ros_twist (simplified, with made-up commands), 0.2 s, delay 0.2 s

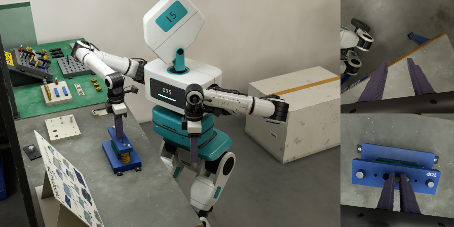R 372 -80 968, 0 0 -100, 48 88 0, 11. L 350 299 1018, 0 0 -100, 78 62 0, 44. Base. Camera 1433 1108 1994, -66 -56 -51, -64 77 -2

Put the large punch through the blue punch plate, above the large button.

right_twist: {linear: {x: 0.000, y: 0.000, z: 0.005}, angular: {x: 0.00, y: 0.00, z: 0.00}}
right_gripper: {position: 0.023}
left_twist: {linear: {x: 0.000, y: 0.000, z: 0.005}, angular: {x: 0.00, y: 0.00, z: 0.00}}
left_gripper: {position: 0.044}
cmd_vel: {linear: {x: 0.000, y: 0.000}, angular: {z: 0.00}}
